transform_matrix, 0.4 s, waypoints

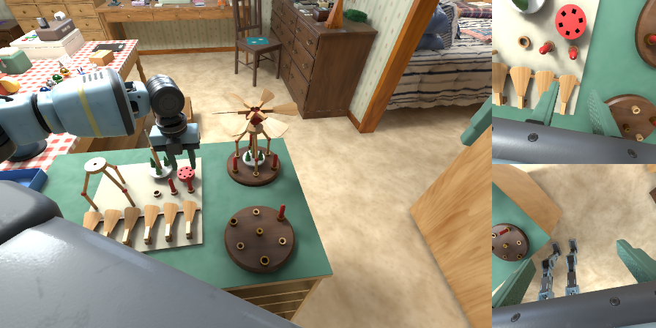R 490 -235 407, 0 0 -100, 0 -100 0, 110. L 466 356 163, 0 -1 -100, 46 -89 0, 40. Base. Camera 123 31 616, 65 26 -71, 38 -93 0
right matrix: 1.000 0.000 0.005 0.490 0.000 -1.000 0.000 -0.235 0.005 0.000 -1.000 0.407; gripper: 0.110
left matrix: 0.888 0.461 -0.004 0.466 0.461 -0.888 -0.006 0.356 -0.007 0.004 -1.000 0.163; gripper: 0.040
base: 0.000 0.000 0.000

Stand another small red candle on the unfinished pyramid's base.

right matrix: 1.000 0.000 0.004 0.490 0.000 -1.000 0.000 -0.235 0.004 0.000 -1.000 0.407
left matrix: 0.862 0.507 -0.006 0.461 0.507 -0.862 -0.005 0.425 -0.008 0.001 -1.000 0.095
